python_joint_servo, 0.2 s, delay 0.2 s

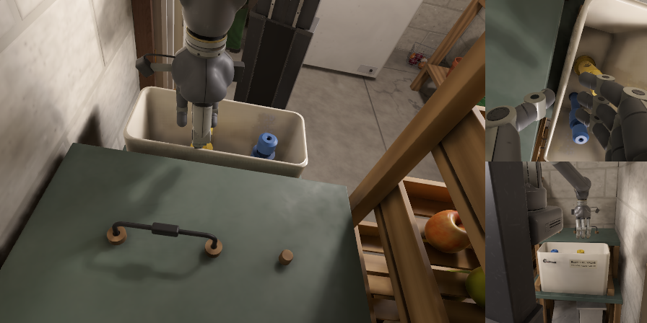R joints -36 55 -48 107 42 54 94, 580 -14 958, -1 0 -100, -88 -47 1, 32, tips 0 -28 175, 30 26 178, 0 27 178, -30 26 178. Torso joints 906. Camera 980 145 1392, -64 -9 -76, -34 92 17
arm.servo_j([-0.626, 0.959, -0.837, 1.870, 0.737, 0.945, 1.649])
arm.gripper.move(0.032)
arm.move_thumb(0.000, -0.028, 0.175)
arm.move_index(0.030, 0.026, 0.178)
arm.move_middle(0.000, 0.027, 0.178)
arm.move_ring(-0.030, 0.026, 0.178)
torso.move(0.906)

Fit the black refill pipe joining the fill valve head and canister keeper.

arm.servo_j([-0.492, 0.924, -0.676, 1.632, 0.429, 0.986, 1.085])
arm.gripper.move(0.024)
arm.move_thumb(0.000, -0.025, 0.175)
arm.move_index(0.030, 0.024, 0.177)
arm.move_middle(0.000, 0.023, 0.178)
arm.move_ring(-0.030, 0.024, 0.177)
